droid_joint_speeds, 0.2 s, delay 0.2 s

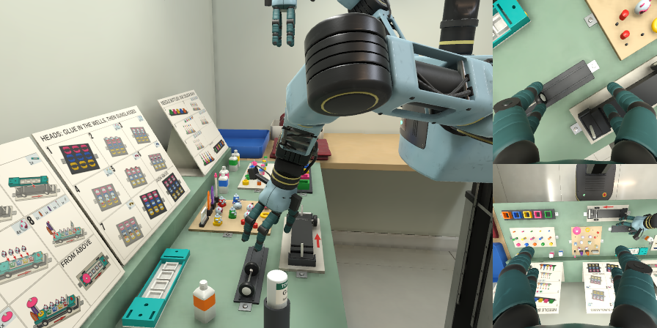R joints -21 144 52 80 139 -110 -56, 412 -236 498, 0 0 -100, 0 100 0, 112, tips 19 -66 131, 19 66 131, -19 66 131, -19 -66 131. L joints 109 36 -128 123 -110 50 -28, 421 84 77, 27 -16 -95, -53 -85 0, 91, tips 19 54 131, 19 -53 131, -19 -53 131, -19 54 131. Torso joints 672. Base. Camera 345 814 450, 16 -95 -28, -99 -16 -1

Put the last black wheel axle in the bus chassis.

[0.00, 0.00, 0.00, 0.00, 0.00, 0.00, 0.00, 0.00, 0.000, 0.000, 0.000, 0.000, 0.000, 0.000, 0.000, 0.000, 0.000, 0.000, 0.000, 0.000, -0.03, 0.33, 0.00, -0.07, -0.04, 0.14, 0.29, 0.18, 0.000, 0.000, 0.000, 0.000, 0.000, 0.000, 0.000, 0.000, 0.000, 0.000, 0.000, 0.000, 0.001, 0.000, 0.000, 0.00]
